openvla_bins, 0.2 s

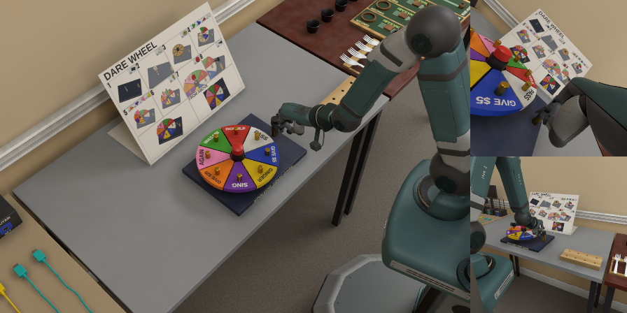R 135 -77 1514, -24 42 87, -73 -68 13, 0, tips 21 44 80, 17 48 124, 6 44 74. Base. Camera 1224, -1 -62 -78

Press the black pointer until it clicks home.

120 130 127 128 125 124 0 128 128 128 128 128 128 128 128 128 128 128 128
